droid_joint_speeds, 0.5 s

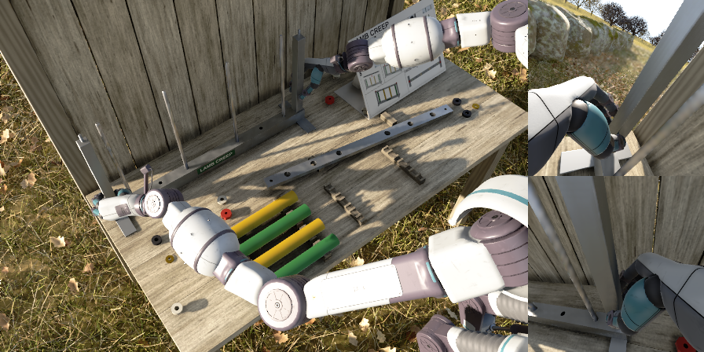R joints 112 33 -106 78 61 -22 87, 940 -42 126, 7 61 -79, 99 -13 -1, 24, tips 22 34 153, 32 77 155, 6 79 154. L joints 70 43 -27 57 5 -40 119, 980 685 116, 81 -10 -58, -12 -99 0, 24, tips 21 -35 153, 34 -79 154, 9 -78 154. Torso joints 421. Base. Camera 0 826 1326, 49 -36 -80, -63 -77 -4

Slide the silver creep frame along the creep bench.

[0.00, -0.01, 0.00, -0.01, 0.01, 0.00, -0.01, 0.93, -0.011, -0.051, 0.026, 0.003, 0.034, 0.016, -0.001, 0.016, 0.008, 0.01, 0.00, 0.00, -0.01, 0.00, 0.00, -0.01, 0.92, -0.007, 0.049, 0.024, 0.003, -0.025, 0.010, 0.002, -0.022, 0.012, 0.000, 0.000, 0.000, 0.000]
